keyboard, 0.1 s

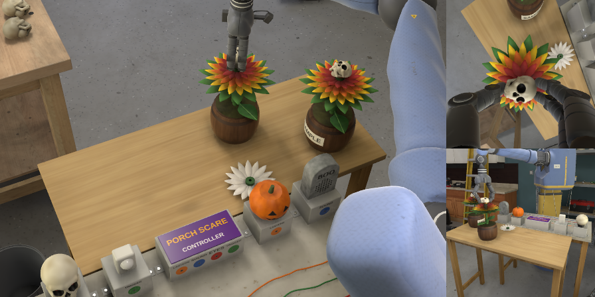R 70 1199 1377, -1 100 0, -12 0 -99, 52, tips 0 -38 176, 15 37 178, -15 37 178. Base. Camera 1499, 2 76 65, 100 -2 0

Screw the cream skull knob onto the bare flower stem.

> e10 x14
